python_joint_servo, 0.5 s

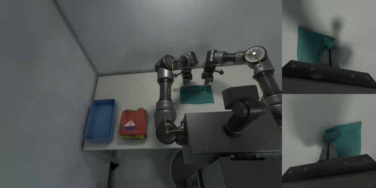R joints 103 1 -125 74 -63 34 74, 548 -81 38, -22 1 -98, -98 2 22, 4. L joints 104 0 -126 73 -63 35 71, 551 80 38, -22 0 -98, 98 -2 -22, 4. Torso joints 634. Base. Camera -182 278 1074, 55 13 -83, 1 -99 -14
right.servo_j([1.805, 0.021, -2.181, 1.287, -1.107, 0.601, 1.289])
right.gripper.move(0.004)
left.servo_j([1.807, 0.005, -2.197, 1.267, -1.106, 0.615, 1.243])
left.gripper.move(0.004)
torso.move(0.634)
base.move(0.000, 0.000, 0.000)

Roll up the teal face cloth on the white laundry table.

right.servo_j([1.839, 0.098, -2.102, 1.525, -1.093, 0.391, 1.445])
right.gripper.move(0.000)
left.servo_j([1.842, 0.083, -2.116, 1.502, -1.092, 0.411, 1.394])
